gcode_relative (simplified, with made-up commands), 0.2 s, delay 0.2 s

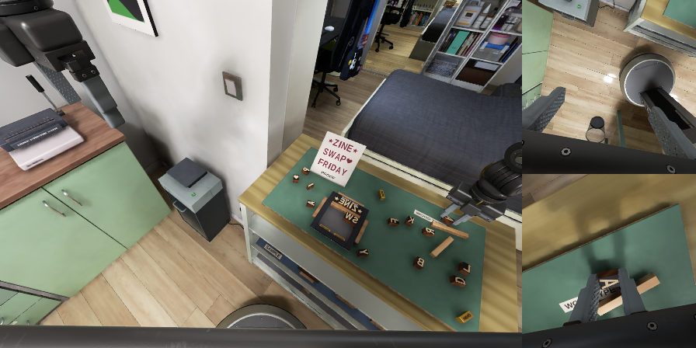R 448 -604 33, -1 0 -100, -73 -68 0, 25. L 410 270 449, 0 0 -100, -52 -86 0, 110. Camera 127 1 628, 64 1 -77, 1 -100 0

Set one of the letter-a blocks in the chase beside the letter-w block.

T1 G91 G1 X0.3 Y19.5 Z19.9 A0.0 B-0.1 C5.5 S13.5
